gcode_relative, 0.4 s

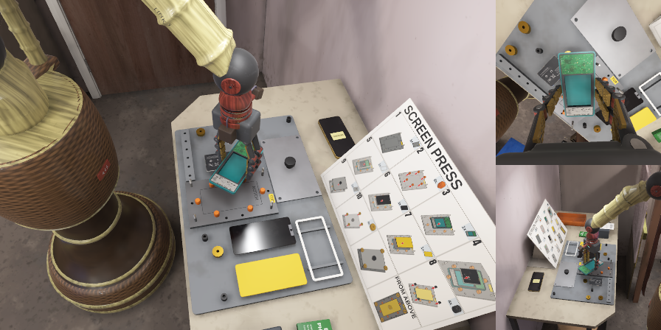R 587 31 99, 0 1 -100, 96 -27 0, 71. Base. Camera 716 -440 779, -12 56 -82, 97 24 2

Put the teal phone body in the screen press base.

G91 G1 X-1.4 Y-38.8 Z-12.8 A-0.1 B-0.3 C-24.1 S61.6
